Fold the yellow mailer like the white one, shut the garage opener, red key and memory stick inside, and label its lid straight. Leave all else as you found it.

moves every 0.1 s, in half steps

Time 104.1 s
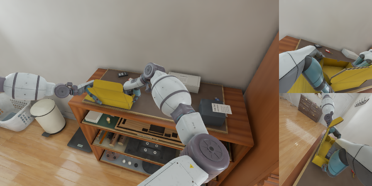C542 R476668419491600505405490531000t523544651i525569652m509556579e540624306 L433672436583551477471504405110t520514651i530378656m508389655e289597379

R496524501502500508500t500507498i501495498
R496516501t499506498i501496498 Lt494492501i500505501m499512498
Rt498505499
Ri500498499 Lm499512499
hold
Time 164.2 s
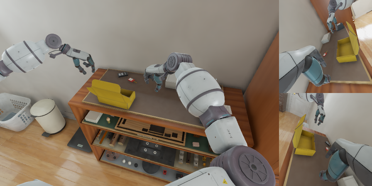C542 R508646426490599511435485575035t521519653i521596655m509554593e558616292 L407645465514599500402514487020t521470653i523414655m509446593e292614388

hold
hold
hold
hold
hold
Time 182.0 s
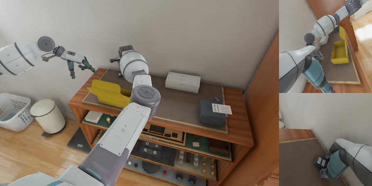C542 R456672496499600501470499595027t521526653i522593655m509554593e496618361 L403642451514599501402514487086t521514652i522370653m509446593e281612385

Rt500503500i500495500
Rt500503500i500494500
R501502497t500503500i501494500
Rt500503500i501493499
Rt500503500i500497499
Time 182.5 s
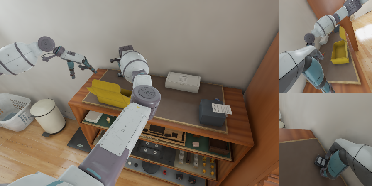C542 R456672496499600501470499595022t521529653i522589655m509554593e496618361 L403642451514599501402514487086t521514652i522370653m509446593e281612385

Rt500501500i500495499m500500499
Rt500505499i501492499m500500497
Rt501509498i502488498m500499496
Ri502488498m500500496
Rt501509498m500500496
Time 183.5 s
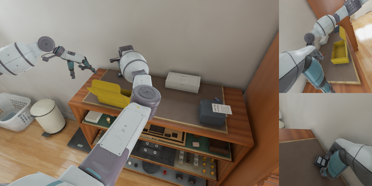C542 R456672496499600501470499595020t522530653i522588655m509554583e496618361 L403642451514599501402514487086t521514652i522370653m509446593e281612385

R500482500
R500468500
R500462500t501510498m500501498
R500476500
R500492500
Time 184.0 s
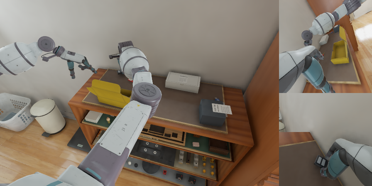C542 R456665496499600501470499595021t522530653i522587655m509555579e497615361 L403642451514599501402514487086t521514652i522370653m509446593e281612385

hold
hold
hold
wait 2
R500474494500498500500
R499448484500494500500
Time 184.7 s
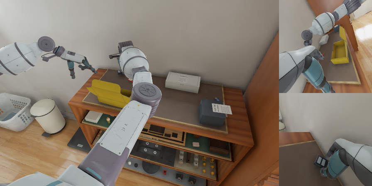C542 R456664495499600501470499595021t522530653i522587655m509555579e497614361 L403642451514599501402514487086t521514652i522370653m509446593e281612385

R498428461500484500500
R497428436500474500500e564476471
R499440423500470500500e574482462
R498456419498470501500
R496476415498466501500
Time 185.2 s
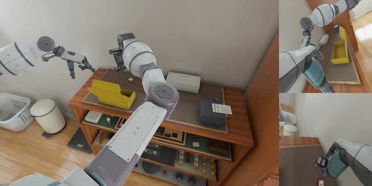C542 R456648480500600502451499587021t522530653i522587655m509555579e513610353 L403642451514599501402514487086t521514652i522370653m509446593e281613385

R496488413499464503500
R497498409496462501500e554516458
R496500407496462501500e548514460
R496500407496462501500e544516461
R496502407496462501500e541520462
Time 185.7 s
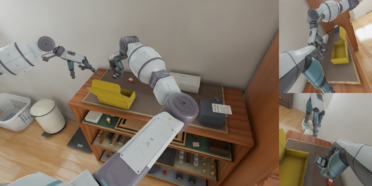C542 R454646459500600502428499569021t522530653i522587655m509555579e527614342 L403642451514599501402514487086t521514652i522370653m509446593e281612385

R495508411496464501500e537518463
R495512418497464503500
R496526415496464501500
R496542413496466501500
R497562432498474501500e523536466
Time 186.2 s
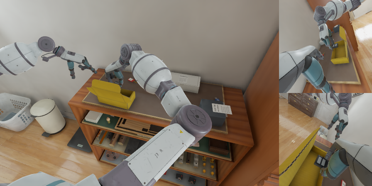C542 R453651434500600502408499540021t522530653i522587655m509555579e536620332 L403642451514599501402514487086t521514652i522370653m509446593e281612385

R498582454498484501500e514540472
R499584477e505538482
R500572494e499534490
R500552500498498501500e496522495
R500538500
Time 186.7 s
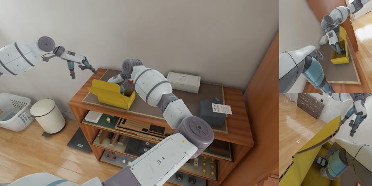C542 R453670428499600500406499533021t522530653i522587655m509555579e537629327 L403642451514599501402514487086t521514652i522370653m509446593e281612385

R500516500500500500500
hold
hold
R500502500
hold
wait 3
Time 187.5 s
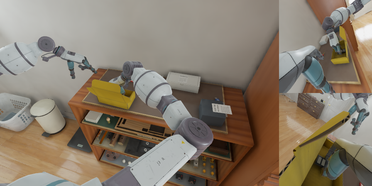C542 R453671428499600501406499533021t522530653i522587655m509555579e537630327 L403642451514599501402514487086t521514652i522370653m509446593e281612385

hold
hold
Rt501509499i501491499m500501499 L531510511501490502500t500494502i500507502
R500498500t500504499i500496499m500501500 L564520522499478503500t500490502i500511502
R501474502t500499500i500501500m500499500 L589528529497470505500t500487501i500513501
R503442501m500499501 L596528533497466505500t500488500i500511500
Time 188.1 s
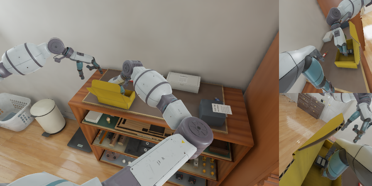C542 R453668428499600500406499533023t521528653i522588655m509555579e537629327 L416647456511599501405511472067t521502654i522384655m509446593e289613390

R508414500i500501500 L598530532499464504500t500490500i499510500e576492541
R519410494500504500500t500499500 L598528532499464504500t500491500i500510500
R550428486503516503500t500498500i500502500e537466465 L598528532499464504500t500490500i500511496
R581456479504526505500t500495500i499504500m500500502e557478434 L600530531499464504500t500491496i501511490
R603474474504530507500m500500507e562488418 L603530533501464504500t501490489i502510485
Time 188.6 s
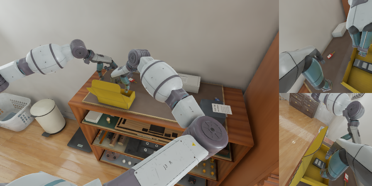C542 R465651424497600503411496545027t521525653i522592655m509555581e544621321 L441654464506600501418506443043t521487652i522402648m509446593e311612400

R605478473504530507500m500500507e557494415 L603530533500464506500t502490485i503509485
R603478474504530507500m500500508e553492414 L599530534500462506500t502493486i501503492
R601480475502530508500m500500507e547490416 L594530533499464504500t502495490i501503496
R601480475504528507500e543488415 L587526529501468504500t501494494i501502498
R599480473504528505500 L575522525501472504500t500496499i500503499m500500499
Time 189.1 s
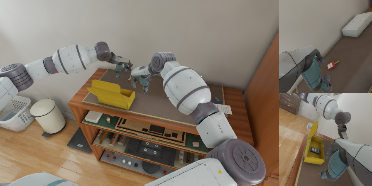C542 R489646418493599507424490565030t521523653i521593655m509554591e557618298 L463661471502600500437501422028t524476634i525409635m509446593e340612405

R586482475504526505500m500500501 L545514515503482501500t500501500i500499500m499500500
R572484482503522503500m500500501 Lt500499499i500501500m499500500
R541492489501512502500 L497500503t500497500i501505499m500500499
R511496496500504500500 Lt500501499i500501500m501500500
Lt500499499i500501500
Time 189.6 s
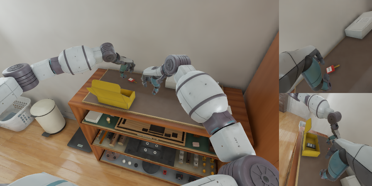C542 R503642414491599511435486575030t521523653i521593655m509554593e562617286 L469663473501600501443501418025t524474634i525412635m509446592e348612405

Lt500500499i500498500m500500501
Li500499500
hold
R498500501 L506512505500504500500
L516534518500510500500
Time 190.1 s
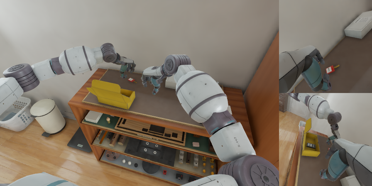C542 R503642414491599511435486575030t521523653i521593655m509554593e562617286 L470664474501600501441501419024t524473633i525411635m508446593e348613405

L522556523500512500500
L518564517500510500500e524524497
L509556510
L503538503
L500522500
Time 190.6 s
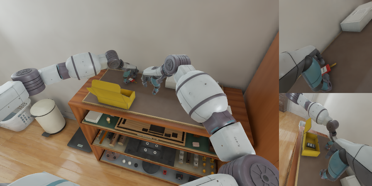C542 R504643414491599510435486575030t521523653i521593655m509554593e562617286 L473677477501600500437501422024t524473633i525411635m508446593e354619404

L500510500
hold
hold
hold
L500502500
L500504500
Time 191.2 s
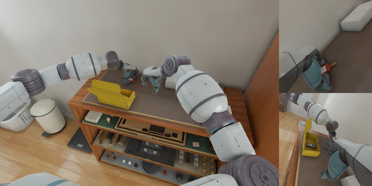C542 R503642414491599510435486575030t521523653i521593655m509554593e562617286 L473678477501600501437501422024t524473633i525411635m508446593e354619404

hold
hold
Lt500497500i500503500
Lt500495500i500505500
hold
Lt500497500i501504500
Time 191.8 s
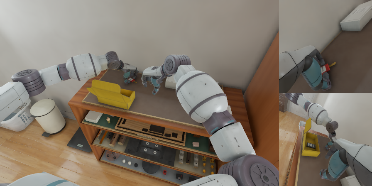C542 R503643414491599510435486575030t521523653i521593655m509554593e562617286 L473679477501600501437501422018t524469633i525415635m508446593e354620404

Lt500498500i501504500
Li501504500
Lt500498500i500504501
L500502500t500497500i500504501
Lt500501500i499500500
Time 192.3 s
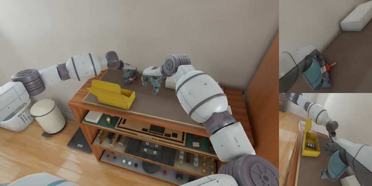C542 R503642414491599511435486575030t521523653i521593655m509554593e562617286 L473679477501600501437501422014t524466633i526419636m508446593e354620404

Lt500500499i500501499m500500499
Lt500498499i500503499m500501496
L498504501
Lm500500496
Lt500497499i500503499m500500496
